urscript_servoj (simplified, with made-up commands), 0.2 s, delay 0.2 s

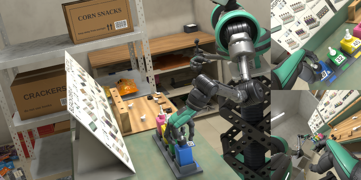R joints -27 12 -2 139 95 -80 14, 197 -5 183, -59 80 -1, 80 59 -1, 51, tips 15 14 124, 24 80 126, 6 80 125, -10 40 66, -21 39 60. L joints 1 42 63 87 52 -94 -35, 304 680 130, 0 -3 -100, -98 -18 1, 45, tips 15 -16 124, 24 -77 126, 6 -77 126, -10 -40 63, -22 -39 56. Torso joints 256. Base. Camera 200 1676 707, 22 -91 -34, -97 -17 -17
right: servoj([-0.4755, 0.2031, -0.0375, 2.4222, 1.6607, -1.3879, 0.2508])
right: rq_move(119)
right: set_thumb([0.015, 0.014, 0.124])
right: set_index([0.024, 0.080, 0.126])
right: set_middle([0.006, 0.080, 0.125])
right: set_ring([-0.010, 0.040, 0.066])
right: set_little([-0.021, 0.039, 0.060])
left: servoj([0.0252, 0.7371, 1.1003, 1.5258, 0.9050, -1.6397, -0.6122])
left: rq_move(134)
left: set_thumb([0.015, -0.016, 0.124])
left: set_index([0.024, -0.077, 0.126])
left: set_middle([0.006, -0.077, 0.126])
left: set_ring([-0.010, -0.040, 0.063])
left: set_little([-0.022, -0.039, 0.056])
set_torso([0.256])
set_base([0.000, 0.000, 0.0000])

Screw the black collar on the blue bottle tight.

right: servoj([-0.4752, 0.2025, -0.0383, 2.4216, 1.6599, -1.3872, 0.2505])
right: rq_move(120)
right: set_thumb([0.015, 0.013, 0.124])
right: set_middle([0.006, 0.079, 0.125])
left: servoj([0.0560, 0.6015, 0.9625, 1.7991, 0.3004, -1.6080, 0.2608])
left: set_index([0.024, -0.078, 0.126])
left: set_ring([-0.010, -0.040, 0.066])
left: set_little([-0.022, -0.039, 0.060])
set_base([0.000, 0.000, 0.0002])
